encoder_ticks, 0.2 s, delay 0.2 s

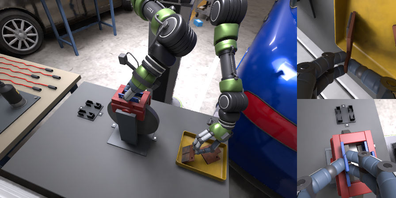R joints -37 36 54 -43 -83 -148, 588 18 310, -17 -51 -84, -99 10 13, 0, tips 0 -9 144, 12 7 146, -12 7 146. L joints 22 16 42 9 -31 -95, 593 312 78, 59 -52 -62, 1 77 -64, 0, tips 0 8 145, 12 -7 146, -12 -7 146. Torso joints 836. Base. Camera 913 181 675, -64 -18 -74, -31 95 3
1625,2456,2664,1564,1108,369,0,0,-9,144,12,7,146,-12,7,146,2295,2228,2526,2146,1699,967,0,0,8,145,12,-7,146,-12,-7,146,836,0,0,2048

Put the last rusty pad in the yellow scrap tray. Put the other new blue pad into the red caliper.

1623,2461,2613,1558,1143,402,0,0,16,130,12,-16,134,-12,-15,134,2304,2237,2508,2178,1699,938,0,0,-16,130,12,16,133,-12,17,133,836,0,0,2048
